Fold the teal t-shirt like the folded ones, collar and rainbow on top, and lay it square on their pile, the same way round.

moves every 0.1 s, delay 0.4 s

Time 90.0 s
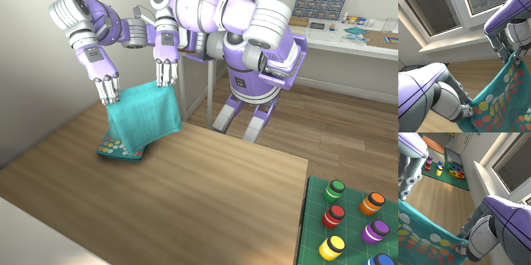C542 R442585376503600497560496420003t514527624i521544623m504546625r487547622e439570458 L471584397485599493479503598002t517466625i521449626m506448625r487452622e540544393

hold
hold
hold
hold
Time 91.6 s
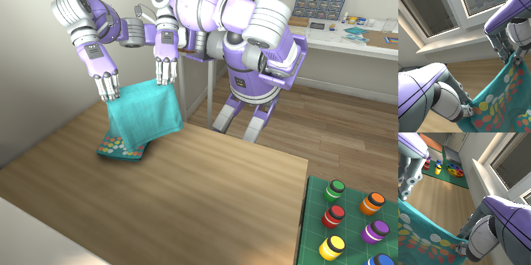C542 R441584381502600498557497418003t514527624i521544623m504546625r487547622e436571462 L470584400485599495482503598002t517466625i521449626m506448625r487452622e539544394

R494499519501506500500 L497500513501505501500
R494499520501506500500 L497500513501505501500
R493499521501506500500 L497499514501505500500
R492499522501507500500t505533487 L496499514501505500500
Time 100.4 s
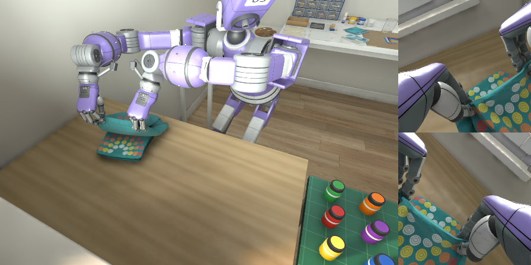C542 R412626402505599511490512401002t513528623i520544623m504546625r487547622e423589493 L446626396483597517532490594002t517466625i521449626m506449625r487453622e532570384

R499507494502500500500 L499506494501500500500
R499506494 L499506494
R499505494501500500500 L499506494501500499500
R499505495 L499505495
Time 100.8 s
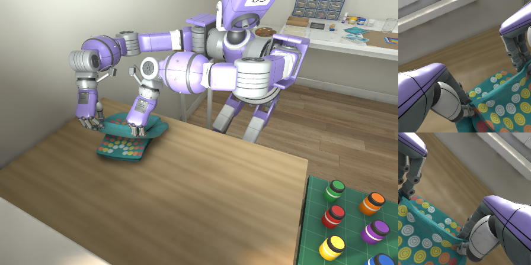C542 R411629398505599512490513401002t513528623i520544623m504546625r487547622e423590488 L445629393483597519533487594002t517466625i521449626m506449625r487453622e533572382

R499505496501500500500 L499504496501500500500
L500502497
R500501499 L500501498
hold
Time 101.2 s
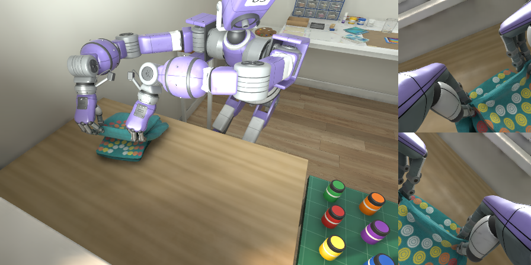C542 R411632395506599515490515402002t513528623i520544623m504546625r487547622e424591484 L445632390484597520532486594002t517466625i521449626m506449625r487453622e533575381

hold
hold
R500500498 L500501499501500500500
R499501496501500499500 L500501498
R499502495 L499502496501500500500
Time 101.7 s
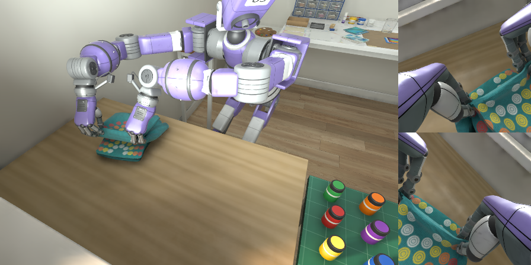C542 R411633395506599515490516402002t513528623i520544623m504546625r487547622e424591483 L445633389484597521532485593002t517466625i521449626m506449625r487453622e533575381

R499502495 L499503495
R499502495501500500500 L499503494501500499500
R499503494 L500503493502500499500
R499504493502501500500e503495489 L499504494
R498504493e503495489 L499504493501500500500e501501500
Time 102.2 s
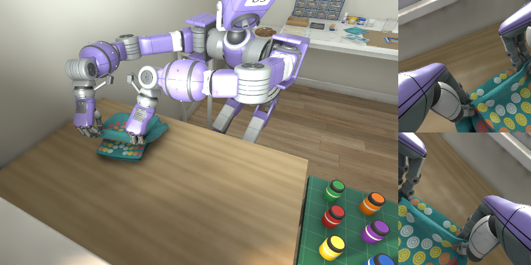C542 R410634393507598516490517402002t513528623i520544623m504546625r487547622e425591480 L445634388484596522532484593002t517466625i521449626m506449625r487453622e534576381

R499503493501500500500e504501491 L499504494501500500500e500500499
R499504494501500500500e504503491 L499504494502500500500e500502498
R499505494502500500500e504500489 L499505494
R499505495 L499505494501500500500
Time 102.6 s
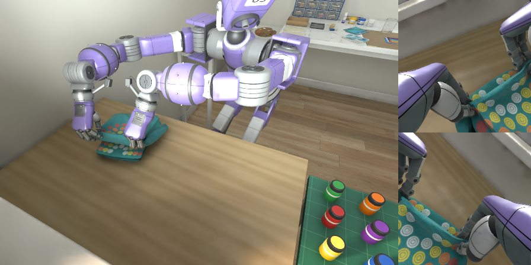C542 R410635391507598518490519402002t513528623i520544623m504546625r487547622e426591477 L444635386485596524532482593002t517466625i521449626m506449625r487453621e534578380

R499504495501500500500 L499504495501500500500
R499504496501500500500 L499503496501500500500
R499503496 L500503497501500500500
R500503497501500500500 L500503497501500500500
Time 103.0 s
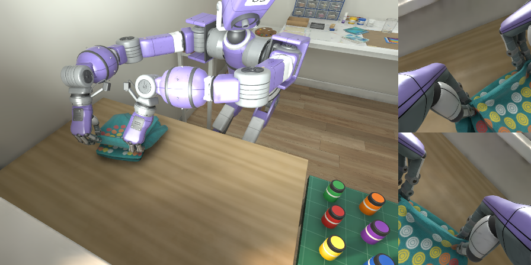C542 R410637388507598520490521403002t513528623i520544623m504546625r487547622e428591472 L444637383485595526532479592002t517466625i521449626m506449625r487453621e534579380

hold
hold
hold
hold
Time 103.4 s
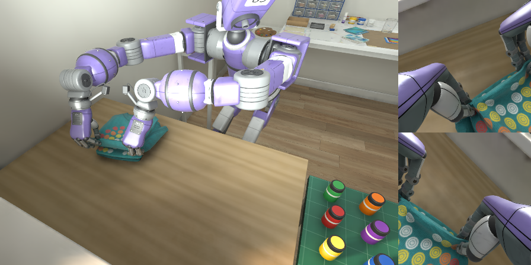C542 R409638386507597521490522403002t513528623i520544623m504546625r487547622e429591469 L444638381485595528532478592002t517466625i521449626m506449625r487453621e534580380

R500500499t505529490i498488494m501494496r500503501 Lt501467485i498518491m499507496r500498501
Rt504514496i500506501m500508500r499511501 L500500500499500500500t499486494i499501498m498494499r500492501
R500499499499500500500t503496501i500525503m500522501r499521501 Lt498510499i500482500m499486500r498476501
Rt502488501i501528502m500525501r500522500 L500499499498501500500t498519500i500478500m499481501r499474500
R499500500498500500500t501483501i499523499m501519499 Lt498522500i500482499m500484500r501481499
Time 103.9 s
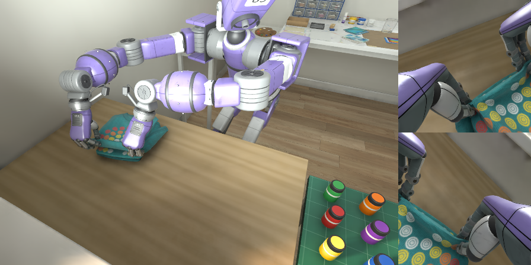C542 R409639386507597522490522403003t513528623i521544623m504547625r487547622e429591469 L444639381485595528532478592002t517466625i521449626m505449625r487453622e534580380

Rt500490501i500513499m501512499r501509499 L500500499498500500500t499512500i500488499m500487500r502491499
R499500499498500500500t500497500i499505499m500505499r501506499 L500500499498500500500t500503500m500494500
R500499498498500501500m500502500 L500499499498500500500i500498500m500497500
R500499498498500501500r500503500 L500499498498500500500r500499500
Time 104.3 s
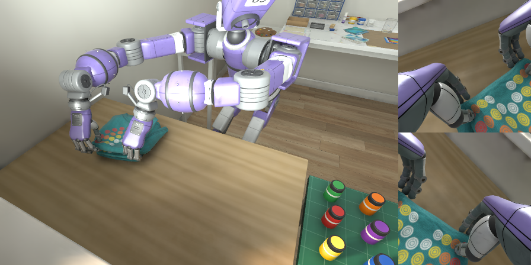C542 R409638386507598521490521403031t515523624i522568626m504569626r487568622e429591469 L444638381485595526533480592029t515476625i521431626m504432626r486429623e534580380

R499499498498500500500 L499499497497500501500t500499500
R499499497497500500500 L499500496497500501500
R499500496497500501500 L499500496497500500500
R500500496497500501500 L499499496497500500500
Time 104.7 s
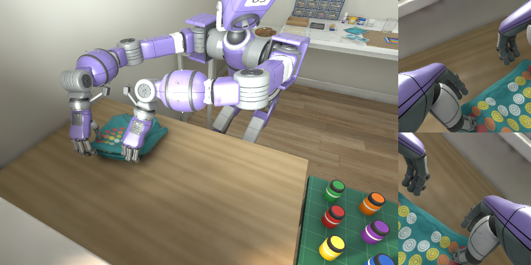C542 R409638385506598517490518402044t515517624i521576625m504576625r488576621e429592471 L444638380485596523533483593044t515483625i521424625m504424625r488424622e534580380

R500499496497500500500 L499499496497500501500
R499499496497500500500 L500499497497500501500
R499499497497500500500 L500499497497500501500
R500497497497500501500 L500497497497500500500
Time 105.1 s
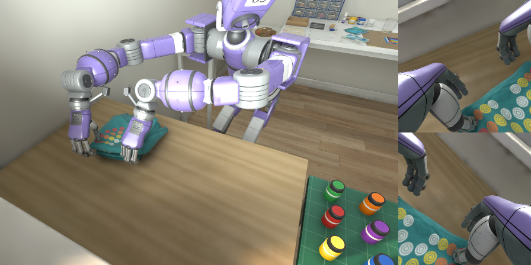C542 R409638383505599513490513401044t515517624i521576625m504576625r487577622e428592471 L443638378485597519533487594044t515483625i521424625m504424625r488423622e533579380

R500495497497500501500 L499495497498500500500
R500491497497500500500 L499491497498500501500
R499487498497500500500 L499487497497500501500
R499485499 L500485498497500500500e500489502
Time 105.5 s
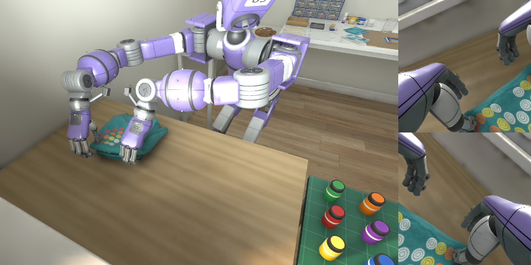C542 R408637382505599509490510401044t515517624i521576625m504576625r487577622e428593472 L443638376483597515533491594044t515483625i521424625m504424625r488423622e534579380

R499484499498500501500 L500483500498500500500e500488503
R500484501 L502484501498500500500e502490501
R500484504499500501500 L505485503498500499500e504488501
R501482508498500501500 L508483506498500498500e504488501
